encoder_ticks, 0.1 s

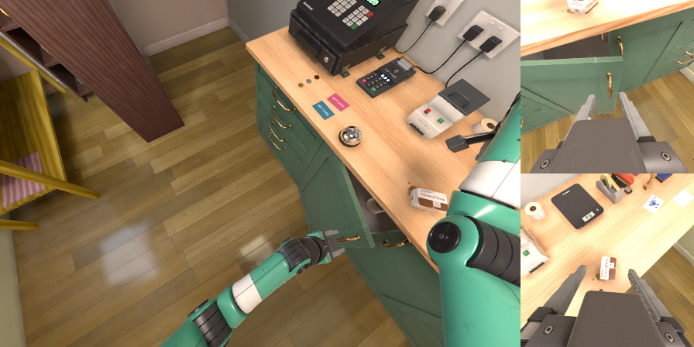R joints 22 69 52 147 110 -116, 456 -513 1119, -9 -51 -86, -99 17 0, 80. L joints -49 19 83 -159 59 153, 290 -245 884, 20 -70 -69, -95 -30 2, 45. Torso joints 318. Base. Camera 256 4 1529, 36 3 -93, 8 -100 0
2295,2829,2645,3725,3305,724,80,1492,2260,2990,236,2724,3790,45,318,0,0,2048

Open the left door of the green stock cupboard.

2295,2827,2646,3725,3304,725,80,1492,2260,2986,237,2720,3789,45,293,0,0,2048
